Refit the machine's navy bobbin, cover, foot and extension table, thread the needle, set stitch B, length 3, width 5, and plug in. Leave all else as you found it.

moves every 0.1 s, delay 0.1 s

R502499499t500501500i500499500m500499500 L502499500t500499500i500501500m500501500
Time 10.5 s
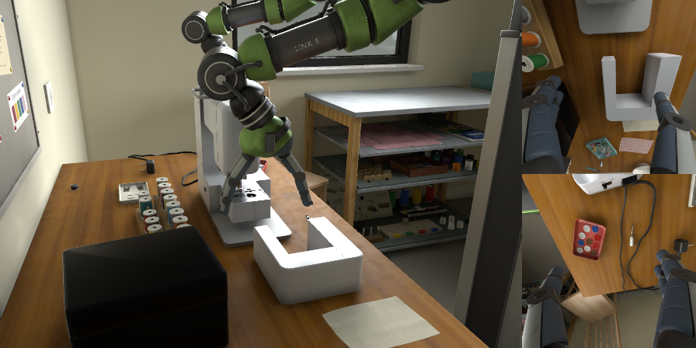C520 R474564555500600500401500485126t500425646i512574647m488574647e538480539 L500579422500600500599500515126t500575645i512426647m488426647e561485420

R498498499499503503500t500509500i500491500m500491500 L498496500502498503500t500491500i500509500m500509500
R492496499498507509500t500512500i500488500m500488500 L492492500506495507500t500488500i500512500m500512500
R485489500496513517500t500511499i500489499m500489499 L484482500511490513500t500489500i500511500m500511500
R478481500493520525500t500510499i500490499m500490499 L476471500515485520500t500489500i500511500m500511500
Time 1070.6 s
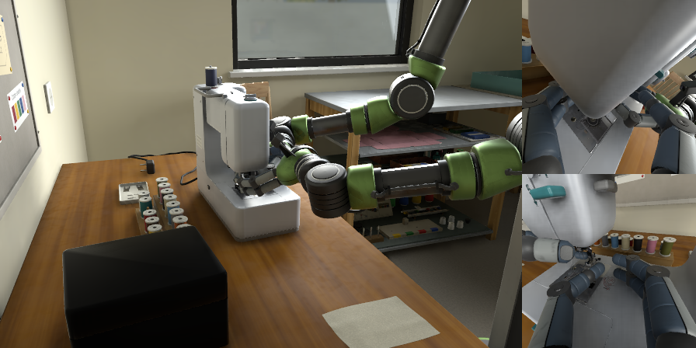C520 R489586480434517427426500567011t500485645i512513646m488513647e592548512 L495580469426525563548455575085t500552645i512451646m488450647e608547403

hold
L500499503
Li500501500
hold
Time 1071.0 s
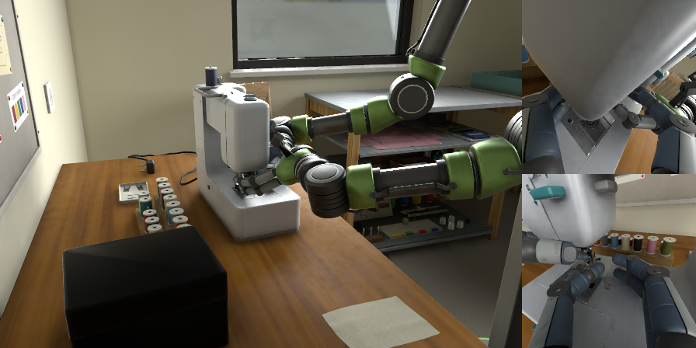C520 R489586480434517427426500567011t500485645i512513646m488513647e592548512 L494580470426524563548454575085t500552645i512451647m488449646e608547403

hold
hold
Li500501500
Li500501500
Li500499500
hold
Lm500502501
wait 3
L501498501
hold
L502498501m500503500
L502498501
L501498502
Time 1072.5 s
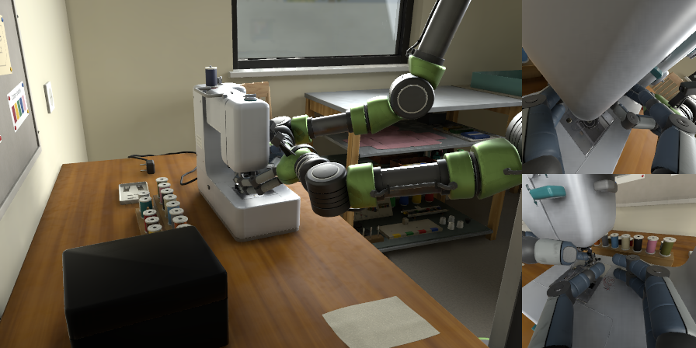C520 R489586480434517427426500567011t500485645i512513646m488513647e592548512 L495579470426525562548454575086t500552645i512449647m488448647e608547403

Lm500504500
hold
Li500502500m500505500
hold
L501498501500501501500m500506500
Lm500506501
Li500503500m500507501
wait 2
L501499502m500508501
hold
L501500502
Lm500509501
L501501502
Lm500509501
L501501503m500509501
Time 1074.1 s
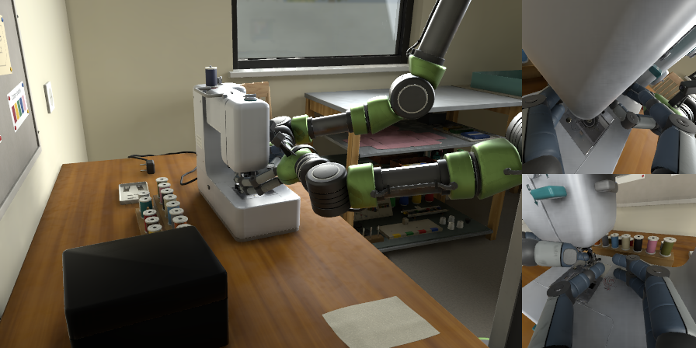C520 R489586480434517427426500567011t500485645i512513646m488513647e592548512 L495580470426524562548455575086t500552645i512449646m488448647e608547403

L501501503m500510500
hold
hold
Li500501500m500510501
Li500499500
hold
hold
Lm500511501
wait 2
L501500502
L501500501m500512501
L500500500
L500500499
L501500498
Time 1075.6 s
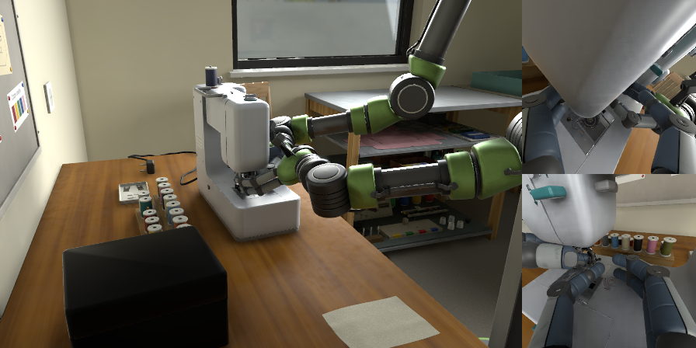C520 R489586480434518427426500567011t500485645i512513646m488513647e592548512 L495580470425524562548455575085t500552645i512450647m488449647e608547403

L502499496
L503499495
L503499493m500508500
L504499491m500505500
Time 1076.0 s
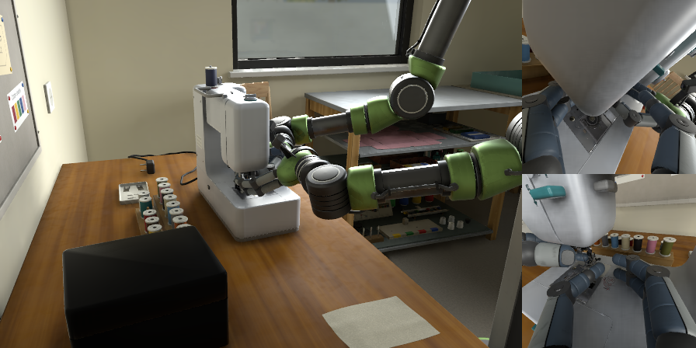C520 R489586480434517427426500567011t500485645i512513646m488513647e592548512 L495580469426524563548455575083t500552645i512450647m488454647e608547403

L505499489m500496500
L506499487m500492499
L506499487500500501500t500497500i500503500m500495499
L505501486497501505500
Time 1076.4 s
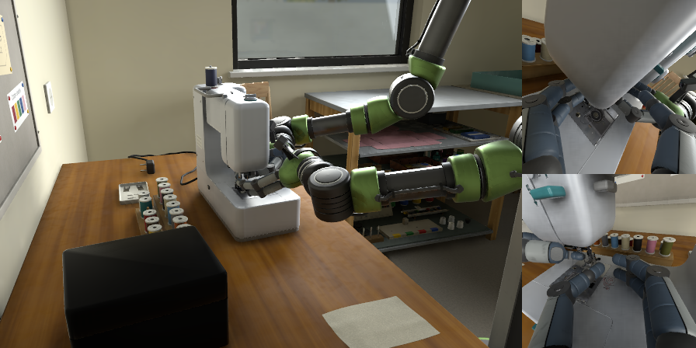C520 R489586480434517427426500567011t500485645i512513646m488513647e592548512 L496580467426524563549455575082t500552645i512450647m488456647e609548402

L505503487494501509500t500496500i500504500m500503500
L504505487491502512500i500502500m500502500
L504505487490501514500t500494500i500504500m500505500
L504506486490501515500i500505500m500505500
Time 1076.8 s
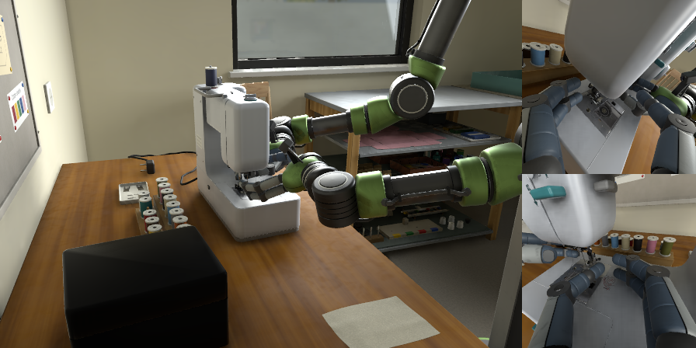C520 R489586480434517427426500567011t500485645i512513646m488513647e592548512 L497581462425522563553462576077t500548645i512453646m488454647e611548401

L504506487490502515500t500495500i500505500m500505500
L504506487489502515500t500495500i500505500m500505500
L503505487489502515500t500495500i500505500m500505500
L504506487489502515500t500495500i500505500m500505500
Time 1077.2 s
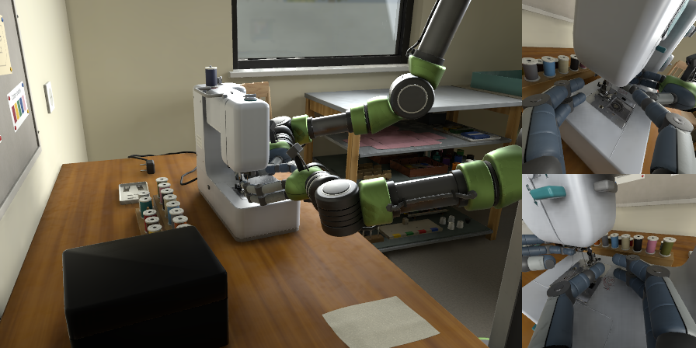C520 R489586480434517427426500567011t500485645i512513646m488513647e592548512 L498583458423516562559479578066t500542645i512458646m488460647e612548400

L504506487490502515500t500495500i500505500m500505500
L504506486490502515500t500495500i500505500m500505500
L503505487490501515500t500495500i500505500m500505500
L503504491493501511500i500505500
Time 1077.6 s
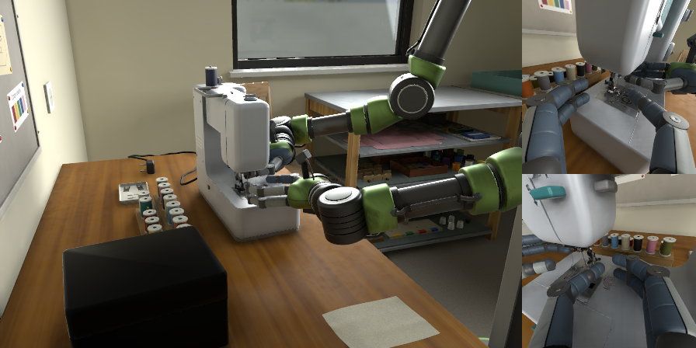C520 R489586480434517427426500567011t500485645i512513646m488513647e592548512 L499584455422511562562496578056t500537645i512463647m488465647e612549399

Lt500497500i500502500
Lt500499500i500502500
L501499499
hold
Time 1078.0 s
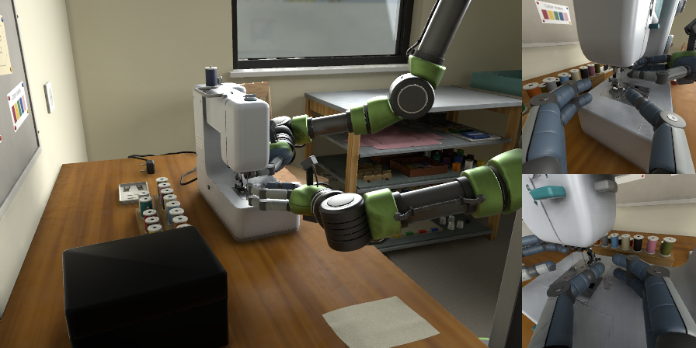C520 R489586480434517427426500567011t500485645i512513646m488513647e592548512 L499586452422507562563508578047t500532645i512468647m488469647e612549398

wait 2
R505498500502505500500t500497500i500503500m500503500 L499499498500503499500t500497500i500503500m500503500
R508497501504510500500t500496500i500505500m500505500 L497500495500505498500
R512497502506514500500t500495500i500506500m500506500 L496499493500508498500t500497500i500503500m500503500
R513496502506515500500i500504500 L496500493501509498500
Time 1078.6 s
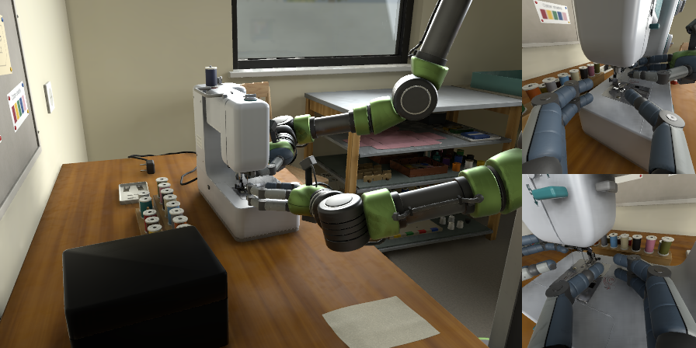C520 R490586480431519430428499570015t500483645i512515646m488515647e595549511 L499586451423507564564508576043t500530645i512470647m488470647e611548398

R513495503507516501500t500495500i500505500m500505500 L496499492501509497500t500495499i500504499m500504499
R512495502507516501500t500496500m500504500 L495499493501509497500t500495500i500505500m500505500
R512495500506517500500t500493500i500507500m500507500 L495499493501509497500
R512495497505517499500t500496500i500504500m500504500 L495500493501509497500t500496500i500504500m500504500
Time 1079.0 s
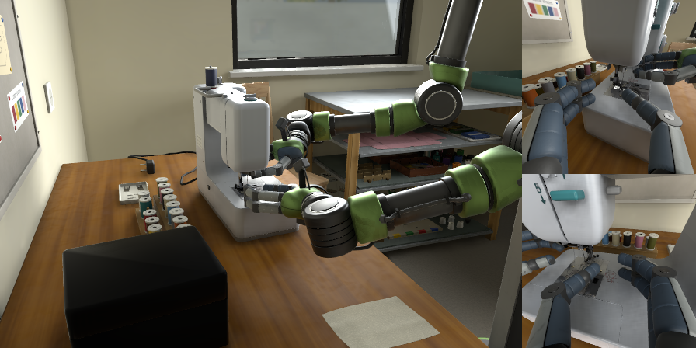C520 R493585481421523444441494580026t500478645i512521646m488521647e609551508 L497586449430508571571506570035t500526645i512474646m488474646e604546397

R512496495505518499500t500492500i500508500m500508500 L495500493501509497500t500496500i500505500m500505500
R512496494505518499500t500496500i500504500m500504500 L495500492501509497500t500495500i500505500m500505500
R512496493505518499500t500492500i500508500m500508500 L495500492500510497500t500496500i500504500m500504500
R512495493505518499500t500497500i500504500m500504500 L496499493500509497500t500496500i500505500m500505500
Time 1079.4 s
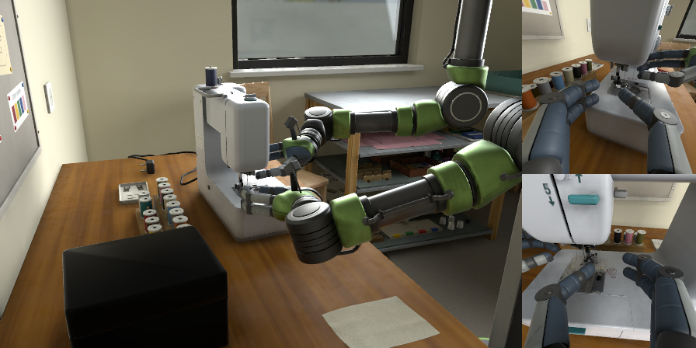C520 R496584480412528461457489590041t500470645i512528647m488528647e622551505 L496586447437510577578502563025t500521645i512479646m488480646e595543396

R510496492504518499500t500493500i500508500m500507500 L497499495500507498500i500502500m500502500
R509496491503517500500t500496500i500504500m500504500 Lt500495498i500504499m500504499
R508497490503517500500t500493500i500507500m500507500 Lt500499500i500501500m500501500
R508497489503516500500t500496500i500503500m500504500 Lt500497499i500503499m500503499
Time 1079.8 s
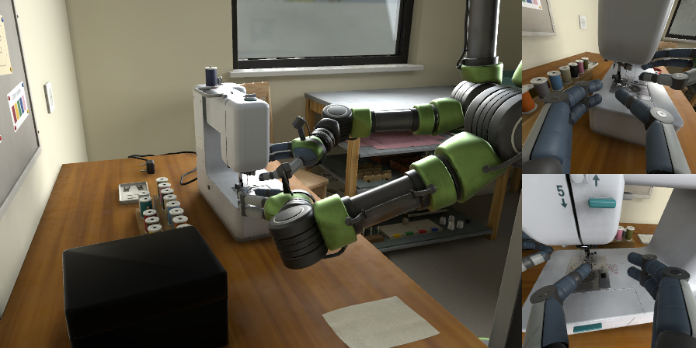C520 R499583478407530480475485596054t500464645i512535647m488535647e632550506 L494586446444511582583500556017t500517645i512483646m488483646e587538394

R508497489502517500500t500494500i500506500m500506500 L501499500t500501500i500500501m500500501
R507498489502516500500t500496500i500504500 Lt500497499i500503499m500503499
R502497490501513500500t500496500i500505500m500504500 Lt500502501i500499500m500499500
R497498492501510500500t500497500i500504500m500504500 Li500499500m500499500
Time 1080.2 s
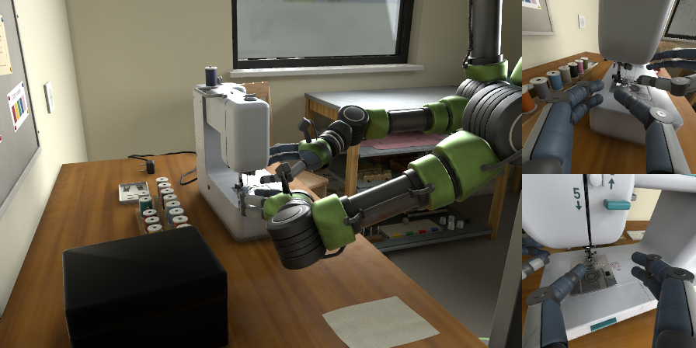C520 R501583475405531498492483598065t500458645i512540647m488541647e636549510 L494586446445511583583500556013t500515644i512485646m488485646e586538394

R493499493500508500500
R490499494500507500500
R490500495t500499500
R490500497
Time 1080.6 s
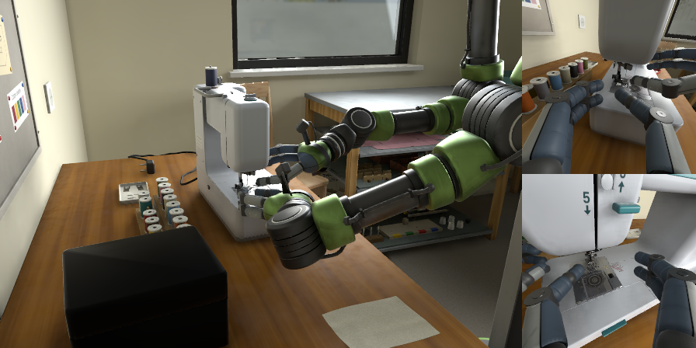C520 R499583473405532508502482598071t500455645i512544647m488544647e634550511 L494586446445511582583500556016t500517645i512484646m488484646e586538394

R491501498
R491501499
R492502501
R493502502
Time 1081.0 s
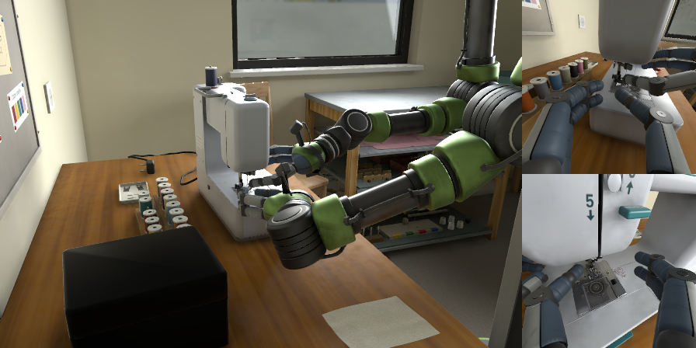C520 R496583472406531510504482598072t500455645i512544647m488544647e631550510 L494586446445511582583500556016t500517645i512484646m488484646e586538394

R494502504
R495501504
R497501504
hold
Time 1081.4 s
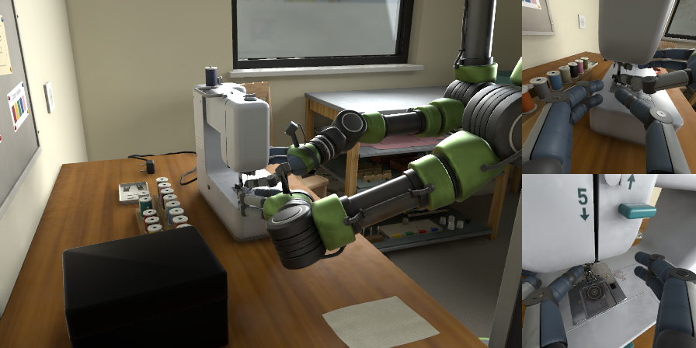C520 R493584473406532510504482598072t500455645i512544647m488544647e629551509 L494586446445511582583500556016t500517645i512484646m488484646e586538394

hold
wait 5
R500499501
hold
R500499502
